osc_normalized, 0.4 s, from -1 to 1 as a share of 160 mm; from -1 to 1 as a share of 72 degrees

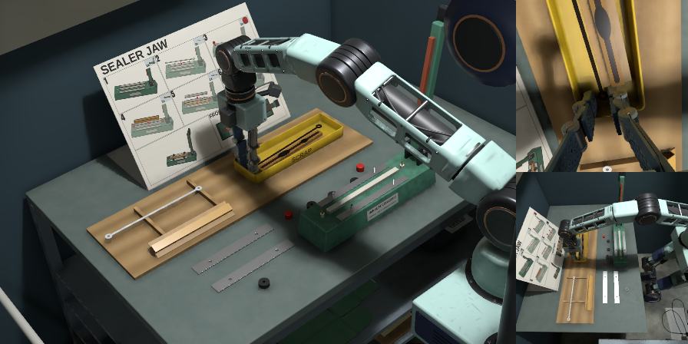R 702 55 34, 0 0 -100, -100 -8 0, 20. Base. Camera -523 875 1151, 65 -45 -61, -61 -79 -8

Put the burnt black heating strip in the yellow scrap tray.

[0.000, 0.057, 0.180, 0.003, -0.003, -0.004, 0.72, 0.000, 0.000, 0.000]
